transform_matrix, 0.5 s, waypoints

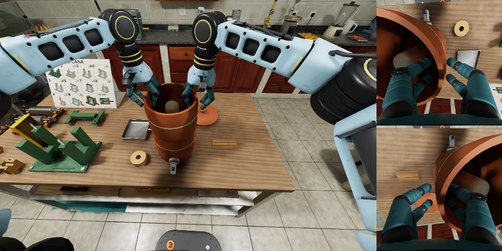R 523 -7 302, -1 10 -99, 0 99 10, 28, tips 19 -22 131, 19 22 131, -19 22 131, -19 -22 131. L 524 169 306, -1 -10 -100, 1 100 -10, 27, tips 19 21 131, 19 -21 131, -19 -21 131, -19 22 131. Base. Camera 134 5 611, 67 3 -75, 5 -100 0
right matrix: -1.000 0.003 -0.005 0.523 0.002 0.995 0.100 -0.007 0.006 0.100 -0.995 0.302; gripper: 0.028; thumb: 0.019 -0.022 0.131; index: 0.019 0.022 0.131; middle: -0.019 0.022 0.131; ring: -0.019 -0.022 0.131
left matrix: -1.000 0.007 -0.006 0.524 0.008 0.995 -0.098 0.169 0.005 -0.098 -0.995 0.306; gripper: 0.027; thumb: 0.019 0.021 0.131; index: 0.019 -0.021 0.131; middle: -0.019 -0.021 0.131; ring: -0.019 0.022 0.131
base: 0.000 0.000 0.000

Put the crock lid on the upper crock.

right matrix: -1.000 0.003 0.003 0.521 0.003 0.996 0.091 -0.041 -0.002 0.091 -0.996 0.355; gripper: 0.043; thumb: 0.019 -0.031 0.131; index: 0.019 0.031 0.131; middle: -0.019 0.032 0.131; ring: -0.019 -0.031 0.131
left matrix: -1.000 0.007 -0.005 0.524 0.008 0.995 -0.097 0.169 0.005 -0.097 -0.995 0.376; thumb: 0.019 0.022 0.132; index: 0.019 -0.022 0.131; middle: -0.019 -0.022 0.131
